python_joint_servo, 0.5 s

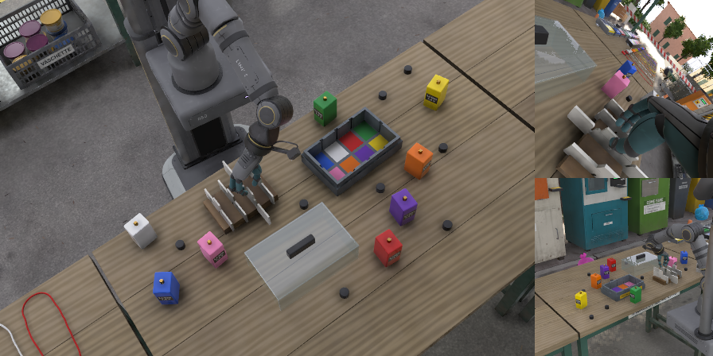R joints -17 25 -11 95 -36 64 106, 510 -44 94, 0 0 -100, 14 -99 0, 19, tips 13 24 104, 20 55 105, 5 55 105. Torso joints 521. Base. Camera 1204 -217 1285, -50 16 -85, 46 88 -10
arm.servo_j([-0.293, 0.435, -0.192, 1.662, -0.635, 1.123, 1.851])
arm.gripper.move(0.019)
arm.move_thumb(0.013, 0.024, 0.104)
arm.move_index(0.020, 0.055, 0.105)
arm.move_middle(0.005, 0.055, 0.105)
torso.move(0.521)
base.move(0.000, 0.000, 0.000)

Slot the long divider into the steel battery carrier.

arm.servo_j([-0.295, 0.462, -0.199, 1.706, -0.650, 1.063, 1.893])
